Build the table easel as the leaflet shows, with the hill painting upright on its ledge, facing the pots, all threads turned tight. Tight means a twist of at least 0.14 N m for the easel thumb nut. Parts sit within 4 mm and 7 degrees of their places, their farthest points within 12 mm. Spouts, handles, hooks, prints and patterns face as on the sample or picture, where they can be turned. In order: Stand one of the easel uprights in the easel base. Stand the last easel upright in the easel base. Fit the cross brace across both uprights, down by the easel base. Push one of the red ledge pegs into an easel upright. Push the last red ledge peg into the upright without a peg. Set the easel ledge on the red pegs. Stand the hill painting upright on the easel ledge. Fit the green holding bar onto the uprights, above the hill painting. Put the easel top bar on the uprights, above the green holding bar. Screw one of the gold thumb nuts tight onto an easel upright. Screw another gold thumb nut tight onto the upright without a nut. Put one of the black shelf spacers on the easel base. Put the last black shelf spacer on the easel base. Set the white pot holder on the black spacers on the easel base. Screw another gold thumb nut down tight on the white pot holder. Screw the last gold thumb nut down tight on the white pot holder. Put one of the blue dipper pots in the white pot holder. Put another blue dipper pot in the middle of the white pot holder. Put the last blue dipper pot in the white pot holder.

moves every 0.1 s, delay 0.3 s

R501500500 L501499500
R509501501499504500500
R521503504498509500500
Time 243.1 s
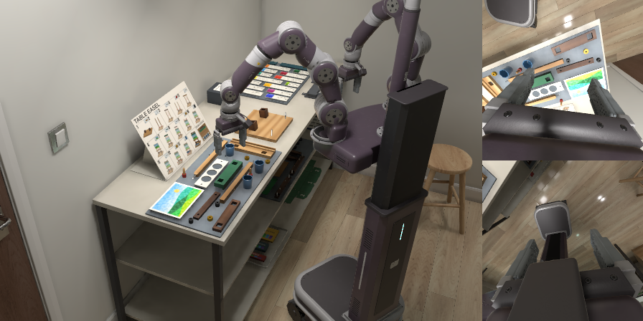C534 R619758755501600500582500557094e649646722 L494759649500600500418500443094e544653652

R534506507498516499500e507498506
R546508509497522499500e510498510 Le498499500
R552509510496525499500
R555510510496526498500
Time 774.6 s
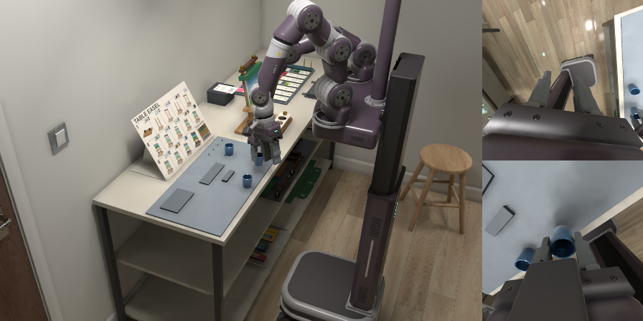C534 R524812714499600500580501560041e550689719 L530744607519596482442526577040e552628631

hold
R505498511500503500500
R508497523500507500500
R511496535500510500500
R515496543500512500500
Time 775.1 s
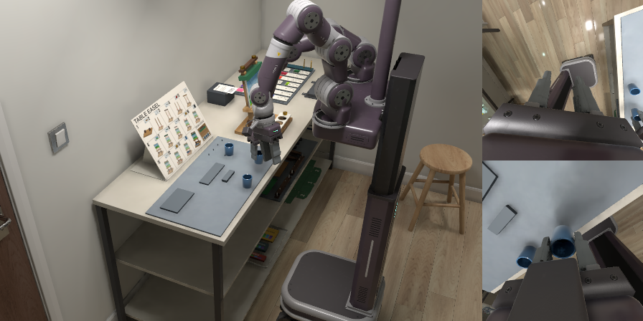C534 R524811715500600500580501560041e550688720 L530744607519596482442526577040e552628631

R516495548500513500500
R517495549501514500500
R516495549501515500500
R517496549501514500500
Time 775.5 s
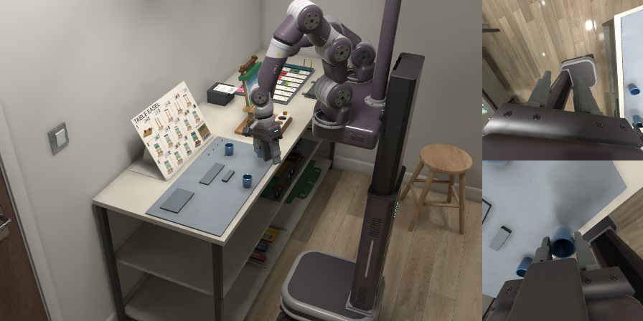C534 R529810730499600499589501546041e550685733 L530744607519596482442526577040e552628631

R516495550500514500500
R516495550500514500500
R516495550501515500500
R517495550501515500500
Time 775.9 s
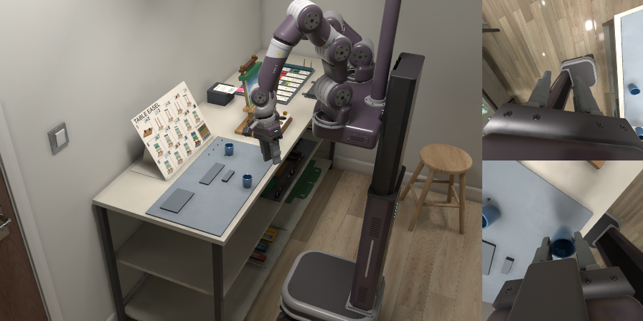C534 R535808751499600500596501527041e554682749 L530744607519596482442526577040e552628631

R517495550501514499500
R516495550501514499500
R516495549501514500500
R517494550500514500500
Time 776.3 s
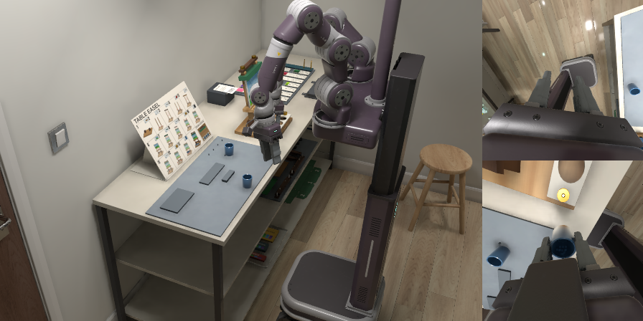C534 R542806772499600500600501505041e560681765 L530744607519596482442526577040e552628631

R517495550500514500500
R516495549501514500500
R515495547501514500500
R514495543501513499500
